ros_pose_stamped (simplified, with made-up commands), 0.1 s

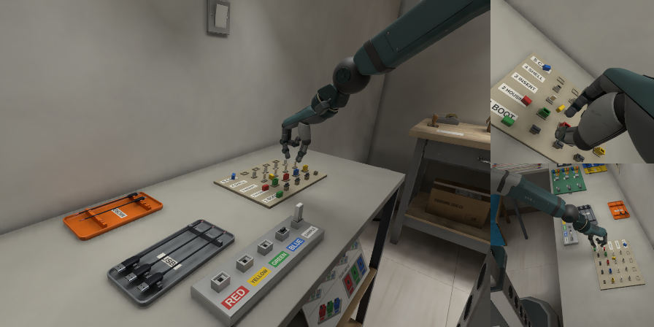R 10 -573 104, 0 0 -100, -11 -99 0, 9, tips 15 30 124, 15 64 125, 6 44 74. Base. Camera 622 -239 328, -73 -59 -35, -64 77 5
pose: {position: {x: 0.0102, y: -0.5731, z: 0.1042}, orientation: {x: -0.998, y: 0.057, z: -0.001, w: 0.000}}
gripper: {position: 0.0088}
thumb: {thumb_x: 0.0148, thumb_y: 0.0301, thumb_z: 0.1244}
index: {index_x: 0.0153, index_y: 0.0641, index_z: 0.1254}
middle: {middle_x: 0.0064, middle_y: 0.0438, middle_z: 0.0739}
base: {forward: 0.0000, left: 0.0000, turn_left: 0.000}

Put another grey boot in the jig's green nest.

pose: {position: {x: 0.0107, y: -0.5731, z: 0.1042}, orientation: {x: -0.998, y: 0.057, z: 0.000, w: 0.000}}
gripper: {position: 0.0086}
thumb: {thumb_x: 0.0148, thumb_y: 0.0303, thumb_z: 0.1243}
index: {index_x: 0.0152, index_y: 0.0644, index_z: 0.1255}
middle: {middle_x: 0.0063, middle_y: 0.0438, middle_z: 0.0741}
base: {forward: -0.0438, left: 0.0002, turn_left: -0.008}
